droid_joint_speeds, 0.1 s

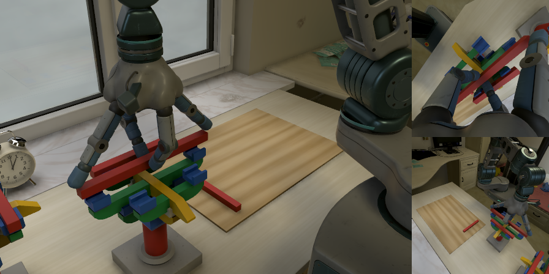R joints 24 -86 18 93 -1 69 63, 396 285 238, -1 0 -100, 100 0 -1, 12, tips 0 -15 158, 120 0 141, 0 17 158, -120 0 142. Torso joints 590. Base. Camera -33 565 568, 63 -59 -51, -68 -73 1

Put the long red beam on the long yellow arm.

[0.01, -0.01, 0.03, 0.05, 0.00, -0.08, 0.00, 1.00, 0.000, 0.000, 0.000, 0.000, 0.000, 0.000, 0.000, 0.000, 0.000, 0.000, 0.000, 0.000, 0.000, 0.000, 0.000, 0.00]
